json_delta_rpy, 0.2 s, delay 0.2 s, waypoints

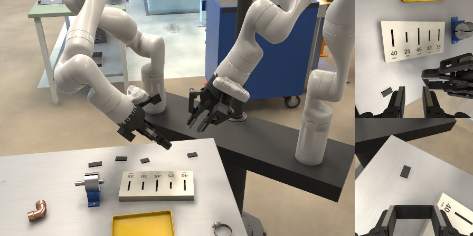R 475 -7 101, -48 42 -77, 44 87 20, 44. L 454 104 187, 24 -43 -87, 43 -75 50, 22. Camera 1167 498 721, -71 -46 -54, -53 85 -2

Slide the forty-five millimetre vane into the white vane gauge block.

{"right": {"position": {"x": 19.6, "y": 6.4, "z": 10.0}, "rotation": {"roll": 2.3, "pitch": 10.9, "yaw": -13.0}, "grip": 0.39}, "left": {"position": {"x": 21.2, "y": -33.9, "z": -10.0}, "rotation": {"roll": 0.6, "pitch": 0.0, "yaw": -0.5}}}
